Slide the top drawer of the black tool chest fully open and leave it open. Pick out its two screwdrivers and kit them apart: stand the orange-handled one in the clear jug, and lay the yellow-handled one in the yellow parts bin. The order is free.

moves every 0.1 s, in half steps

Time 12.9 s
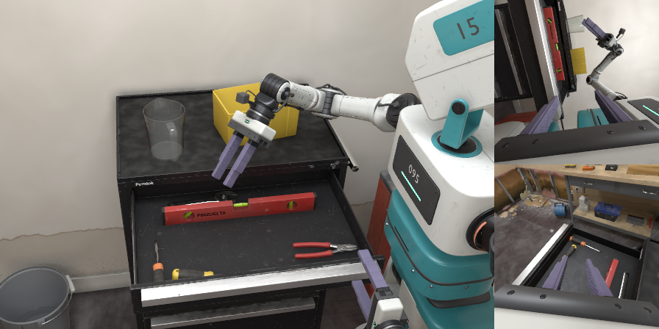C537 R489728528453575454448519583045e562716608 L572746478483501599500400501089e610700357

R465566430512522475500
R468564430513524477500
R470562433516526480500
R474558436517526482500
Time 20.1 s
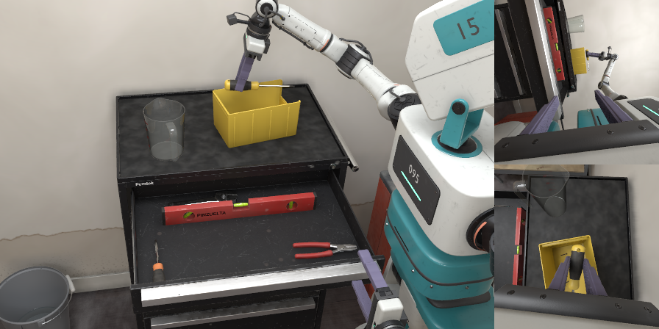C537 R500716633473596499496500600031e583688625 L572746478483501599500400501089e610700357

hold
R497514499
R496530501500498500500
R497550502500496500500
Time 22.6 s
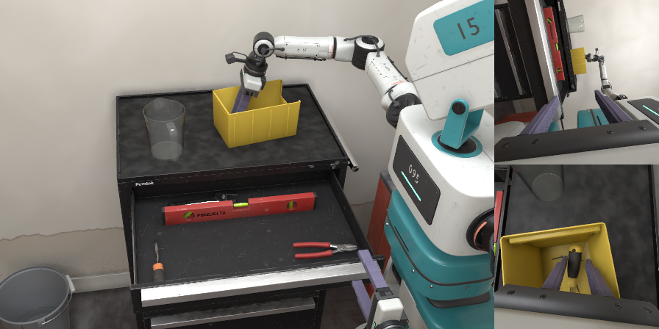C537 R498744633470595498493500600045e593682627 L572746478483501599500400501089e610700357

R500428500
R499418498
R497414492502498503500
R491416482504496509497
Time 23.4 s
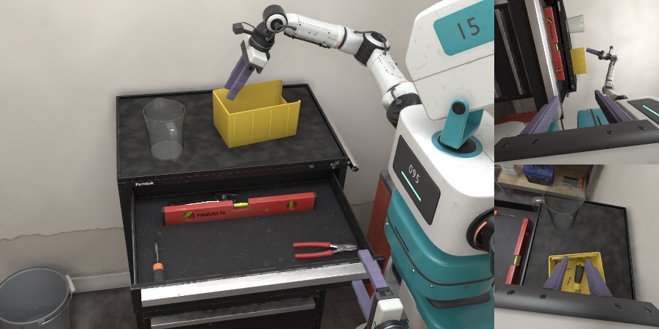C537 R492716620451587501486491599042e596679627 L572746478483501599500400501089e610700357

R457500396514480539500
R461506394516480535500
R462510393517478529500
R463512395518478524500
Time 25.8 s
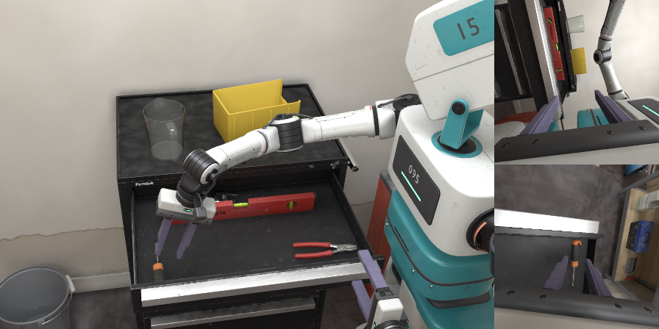C537 R459755493471595494405470489042e530703550 L572746478483501599500400501089e610700357

R497508485498492494500
hold
hold
hold
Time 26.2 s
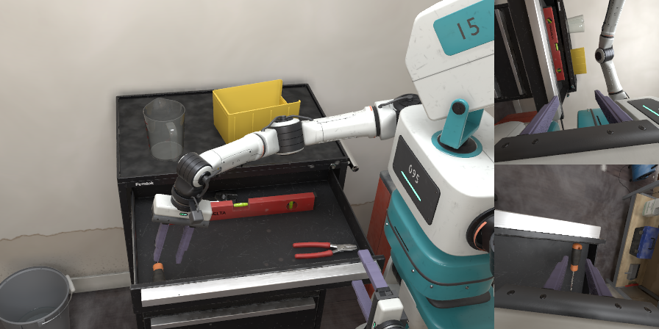C537 R458756491473596493405473485042e530702547 L572746478483501599500400501089e610700357

R496512498
R492528496502500499500
R487548494502498499500
R481562493
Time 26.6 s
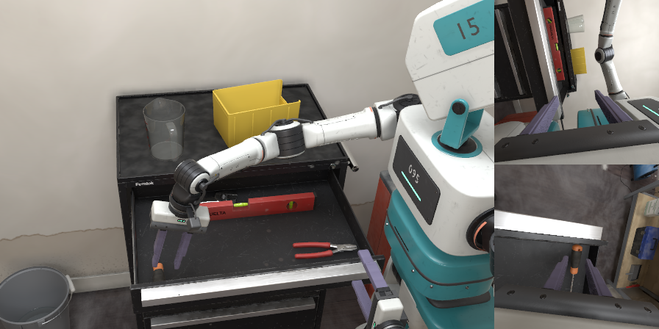C537 R457762491474596493405473485042e531704544 L572746478483501599500400501089e610700357

R482566495500498500500
R482562495500498500500
R485550496500498500500
R488538496
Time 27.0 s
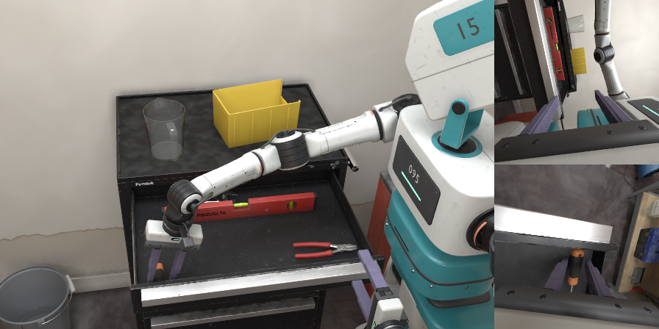C537 R453775490475597493405474483042e532706536 L572746478483501599500400501089e610700357

R493524497
R496514498
R497508499
hold
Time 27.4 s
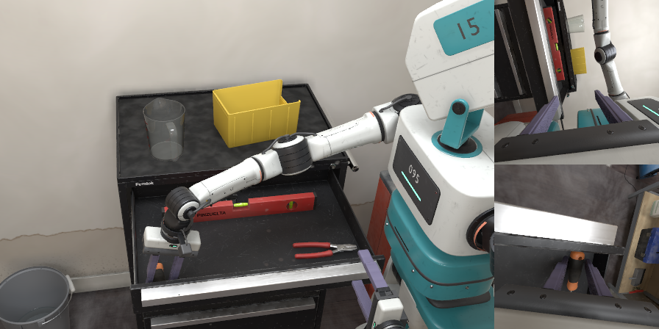C537 R452779489475596493405474483042e533706533 L572746478483501599500400501089e610700357

hold
R499500498500500500460
R499500498500500500460
R499500498500500500460
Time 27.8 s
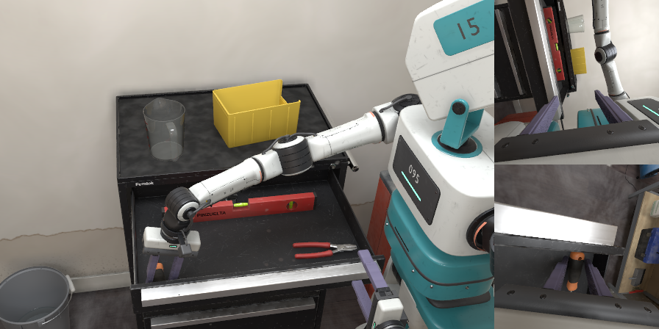C537 R452779489475597493405474483042e533706532 L572746478483501599500400501089e610700357

R500500500
R500500500500500500490
R499500503500500500490
R499500503500500500490
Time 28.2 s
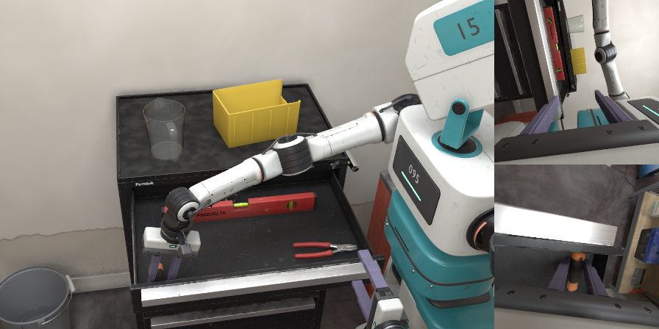C537 R452779489475596493405474483033e533706532 L572746478483501599500400501089e610700357

hold
hold
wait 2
R502490503
R504476507
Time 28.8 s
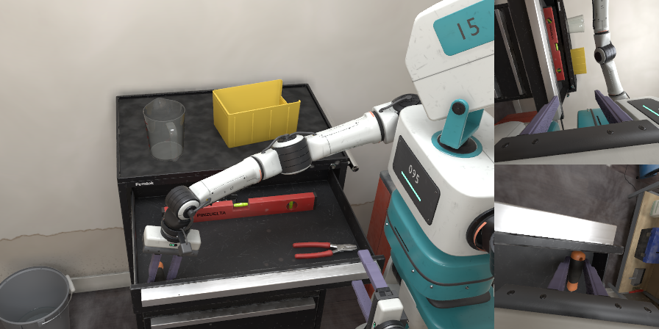C537 R452777490475597493405474483033e533706533 L572746478483501599500400501089e610700357

R507456517498504501500
R508436531498512504500
R507422546497522507500
R503414555497530509500e496492573
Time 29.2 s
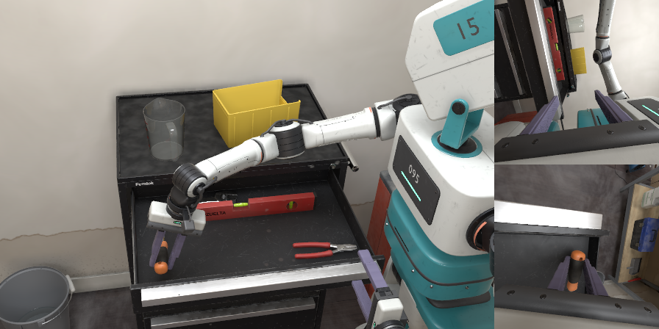C537 R454766496471595494405470492033e531706548 L572746478483501599500400501089e610700357

R499410563495536511500
R497410567493540512500
R494410571491540516500
R494412571491540516500
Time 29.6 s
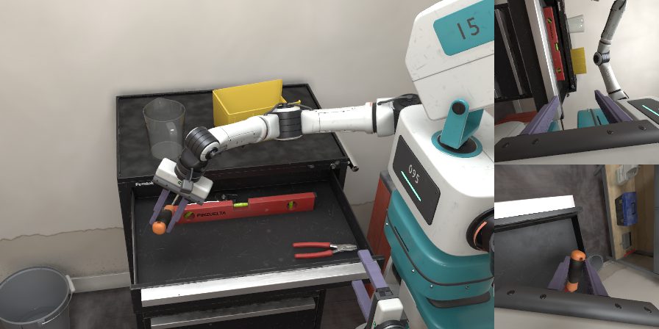C537 R453744512459591499412460525033e531702563 L572746478483501599500400501089e610700357

R494412571488538515500
R493412572487538516500
R492414575488536518500
R491414573486534519500
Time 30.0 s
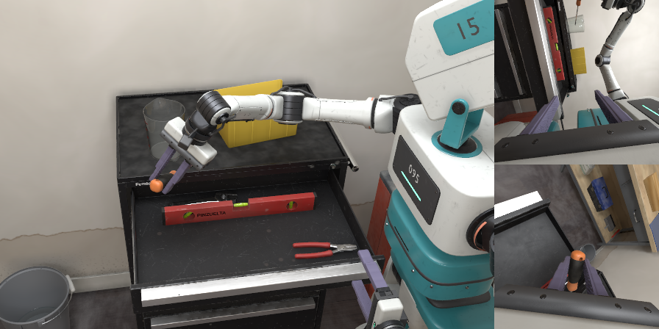C537 R451724528448585503428454552033e533698575 L572746478483501599500400501089e610700357

R491416573484534520500e513486542
R491416576483534518500e516490538
R489418577482530519500e517488539
R490420579481530522500e519486543
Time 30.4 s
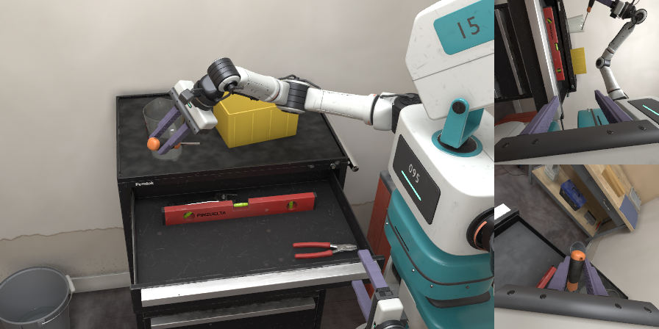C537 R449708543438578506447453571033e537695584 L572746478483501599500400501089e610700357

R488422580479530523500
R487420581479528523500
R486424584478524524500
R487428585474524527500
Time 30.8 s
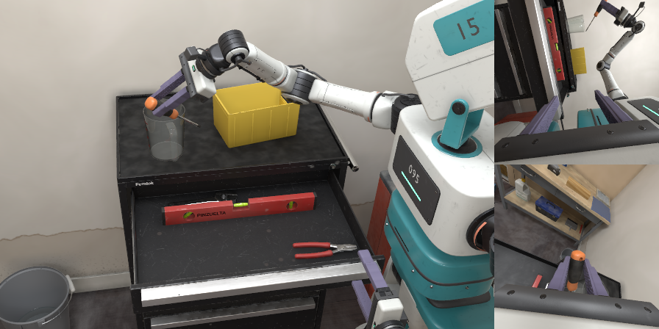C537 R447691561427567508472459587033e542692593 L572746478483501599500400501089e610700357

R487432588473522528500
R484436592473520528500
R484442595469518530500
R483450598466516532500
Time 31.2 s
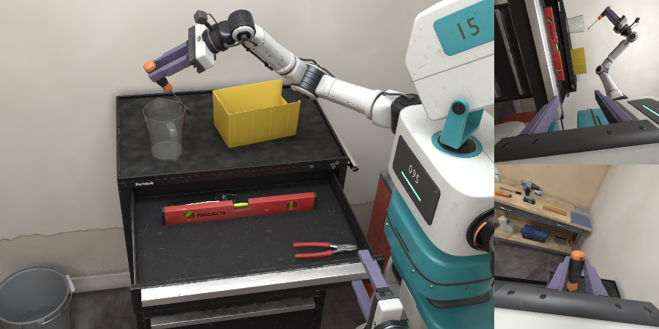C537 R443676583413550506495480598033e549693603 L572746478483501599500400501089e610700357

R486464594469512533500
R488476583472510530500
R491486562479506523500
R494492538488504515500
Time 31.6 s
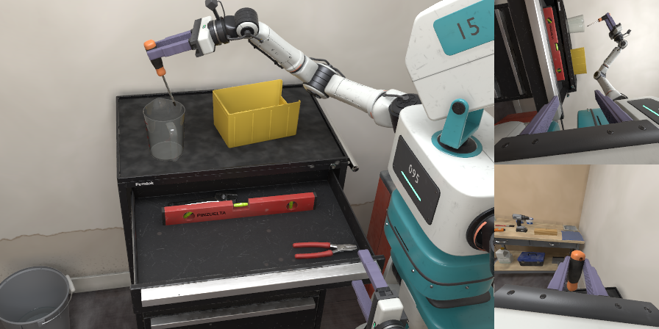C537 R440671599406533504503498600033e559697611 L572746478483501599500400501089e610700357

R497498517494502506500
R499500506
hold
hold
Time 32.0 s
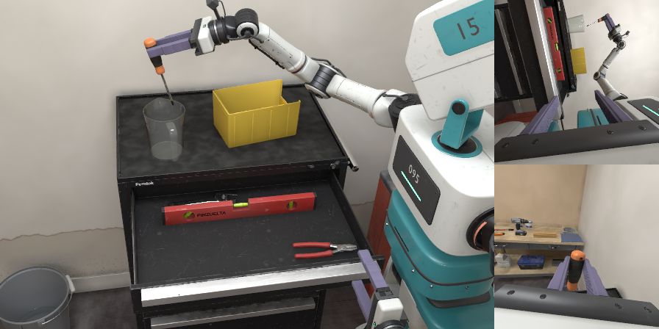C537 R440671601405531504504500600033e560698612 L572746478483501599500400501089e610700357

R499516498
R496536498
R493564500
R491586501
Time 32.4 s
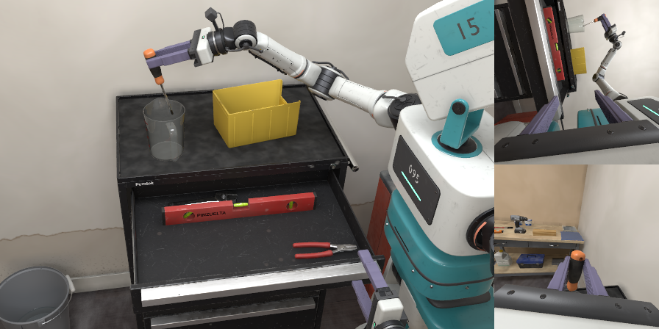C537 R439681600405531504504500600033e563701614 L572746478483501599500400501089e610700357

R489600502
R488604501
R490596499
R493582500
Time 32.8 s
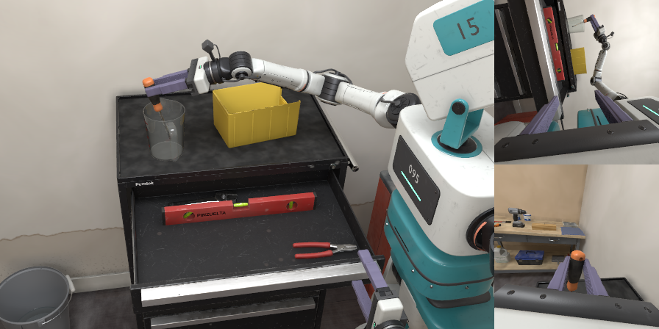C537 R437703601405531504504500600033e569706616 L572746478483501599500400501089e610700357

R493560500
R496542501
R497526499
R499514498500500500519
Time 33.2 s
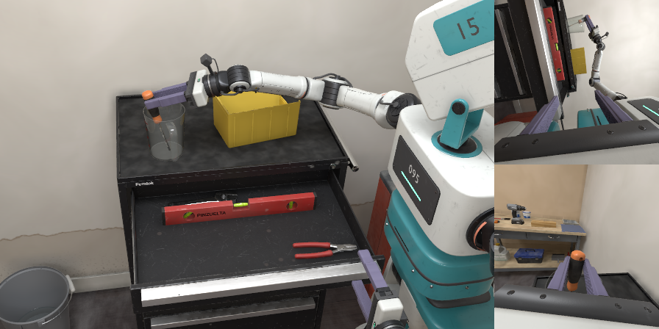C537 R436711601405531504504500600033e570710616 L572746478483501599500400501089e610700357

R500506500
hold
hold
hold
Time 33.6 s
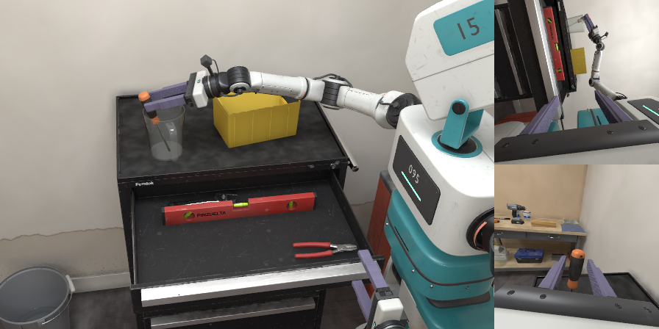C537 R436712601405531504504500600052e570710616 L572746478483501599500400501089e610700357

hold
hold
hold
hold
R507496500
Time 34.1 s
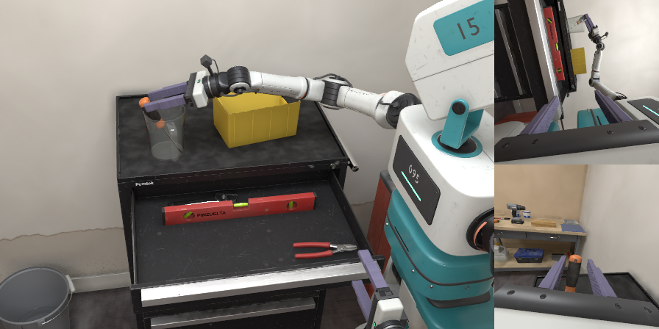C537 R436712601405531504504500600052e570710616 L572746478483501599500400501089e610700357

R516490499
R531480499
R542472498
R552458499
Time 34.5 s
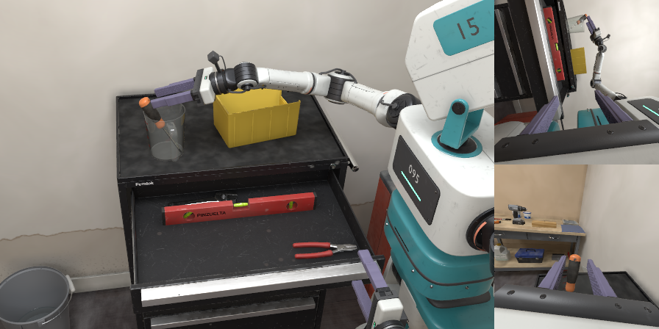C537 R442708601405531504504500600052e575706620 L572746478483501599500400501089e610700357

R557448498499500498538
R551444504501502494500
R539444512505504489500
R522452526509508482500
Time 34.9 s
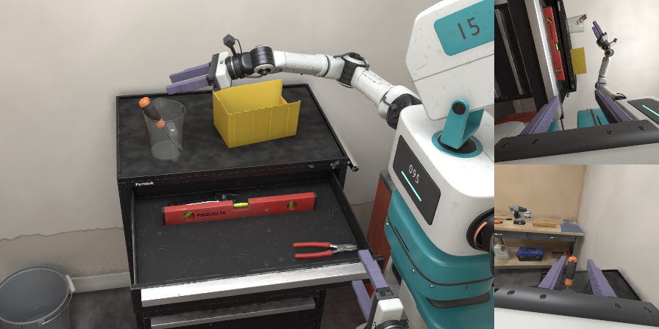C537 R453696602406535506506498600052e582695624 L572746478483501599500400501089e610700357

R512460536512510478500
R501468538513510472500
R498470540514510471500
R497472535514510474500
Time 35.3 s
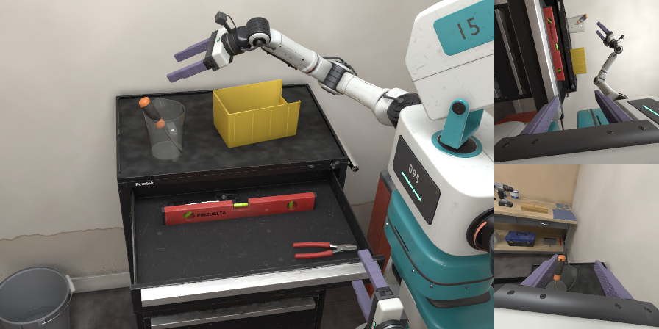C537 R454688610415551517511487598090e568699617 L572746478483501599500400501089e610700357

R499476532513510477500
R501482523509508484500
R500488514506506491500
hold
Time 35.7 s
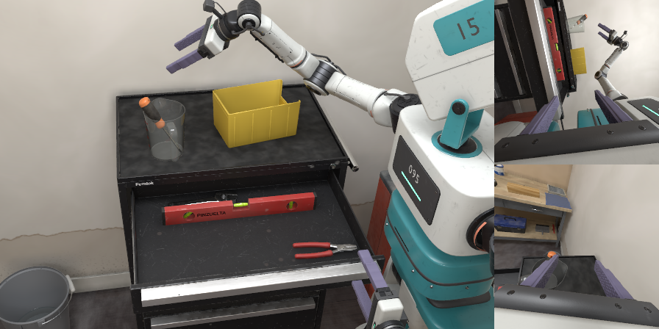C537 R454684615424560525514478597090e559695611 L572746478483501599500400501089e610700357

R499498503
R501500502500500500500
hold
R500500500
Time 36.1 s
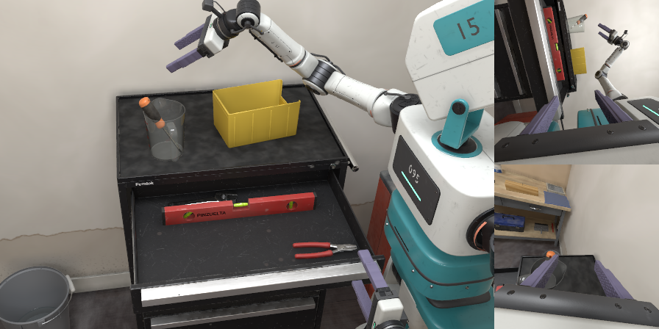C537 R454684615424560525515478596090e558695611 L572746478483501599500400501089e610700357

hold
hold
hold
hold
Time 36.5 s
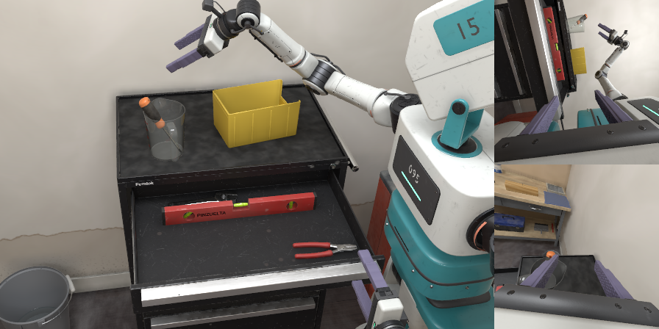C537 R454684615424560525515478596090e558695611 L572746478483501599500400501089e610700357

hold
hold
hold
hold
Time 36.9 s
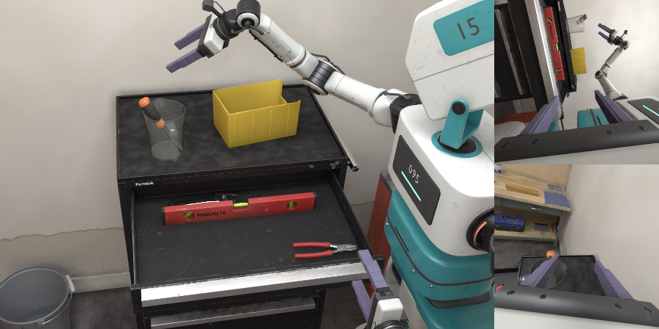C537 R454684615424560525515478596090e558695611 L572746478483501599500400501089e610700357

done
